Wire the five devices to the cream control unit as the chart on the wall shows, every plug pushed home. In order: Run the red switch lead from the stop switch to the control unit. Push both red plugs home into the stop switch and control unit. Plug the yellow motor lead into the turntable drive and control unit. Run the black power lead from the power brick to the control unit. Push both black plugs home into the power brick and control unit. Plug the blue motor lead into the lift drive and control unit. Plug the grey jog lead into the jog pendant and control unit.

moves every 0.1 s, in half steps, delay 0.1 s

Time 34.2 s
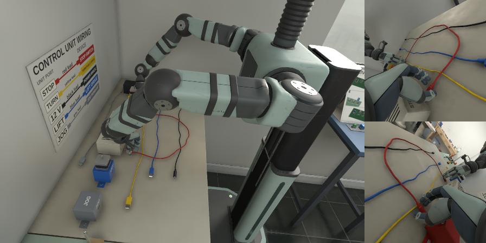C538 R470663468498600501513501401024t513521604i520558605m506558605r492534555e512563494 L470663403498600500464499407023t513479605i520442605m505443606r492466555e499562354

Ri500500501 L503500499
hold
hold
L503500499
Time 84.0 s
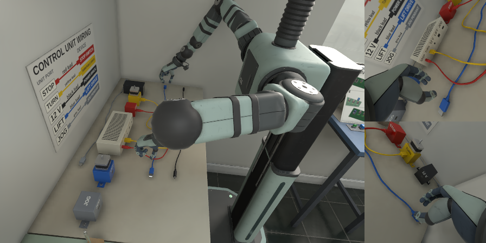C538 R494650536500600502400500498023t513522605i520557606m506558605r492534555e555543529 L486652387499600497595500468024t512479605i520443606m506442606r492466555e505562325

R505498516501518498500 L504500489501482498500
L502500494
hold
R501498496500500500500
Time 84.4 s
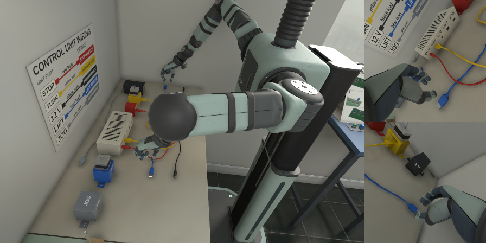C538 R494650541502600501401501514023t513522605i520557606m506558605r492534555e555543528 L486652385501600498598499482024t512479605i520443606m506442606r492466555e504561329

hold
B499500500
B491500500
B478500500
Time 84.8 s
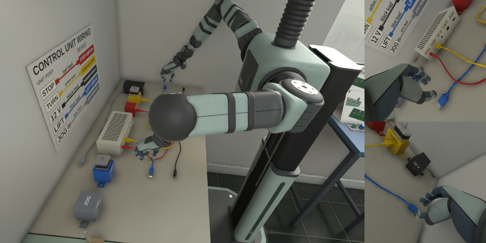C538 R494650540502600501401502514023t513522605i520557606m506558605r492534555e555543528 L486652385501600498598499482024t512479605i520443606m506442606r492466555e504561329

B462500500
B451500500
B444500499
B443500499
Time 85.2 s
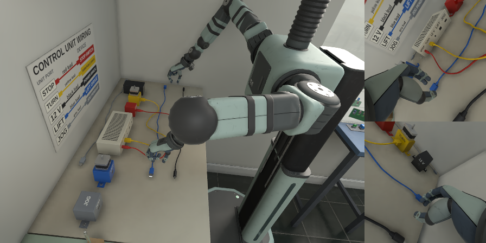C538 R508651540502600501401502514023t513522605i520557606m506558605r492534555e570543528 L500652384501600498598499482024t512479605i520443606m506442606r492466555e518561329

B447500500
B458500500
B471500500
B487500500
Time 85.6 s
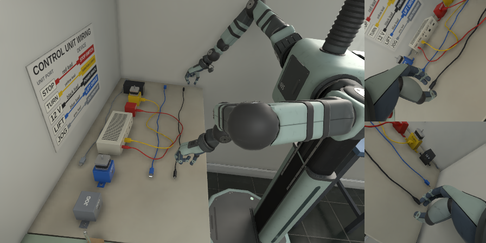C538 R532650539501600501401501514023t513522605i520557606m506558605r492534555e592543527 L524651384500600498598499482024t512479605i520443606m506442606r492466555e541561327

hold
hold
hold
hold
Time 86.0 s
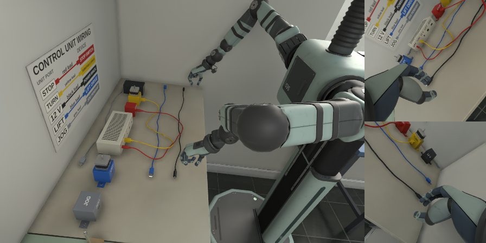C538 R534651538502600501401502514023t513522605i520557606m506558605r492534555e595543526 L526652383501600498598499482024t512479605i520443606m506442606r492466555e544561327

hold
hold
hold
hold
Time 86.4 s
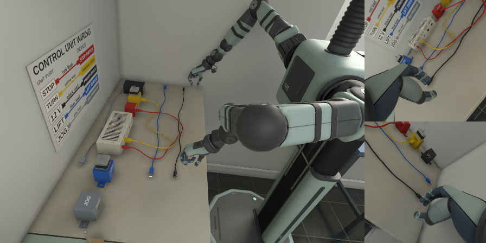C538 R535650538501600501401501514023t513522605i520557606m506558605r492534555e595543526 L527652383501600498598499482024t512479605i520443606m506442606r492466555e544561327

hold
R473502500 L479504500
R447506502 L458508499
R445508501 L456508498
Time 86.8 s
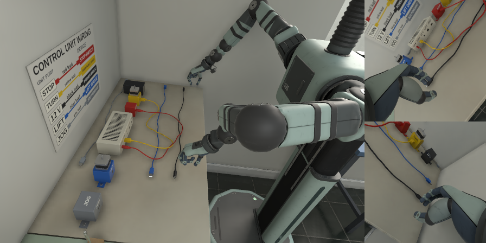C538 R532651538501600501401501514023t513522605i520557606m506558605r492534555e594544526 L525652384501600498598499482024t512479605i520443606m506442606r492466555e544562327

R458506501502500501500 L466506500
R479500501 L483502501
R494498500 L496500501
R501496498
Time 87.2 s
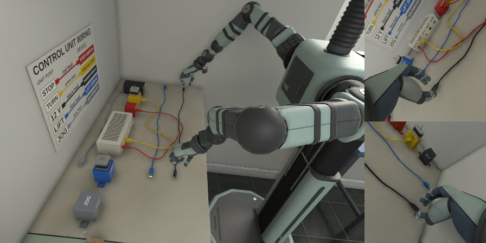C538 R523653539502600501401501514023t513522605i520557606m506558605r492534555e588548525 L517654384501600498598499482024t512479605i520443606m506442606r492466555e544562327

hold
hold
hold
hold
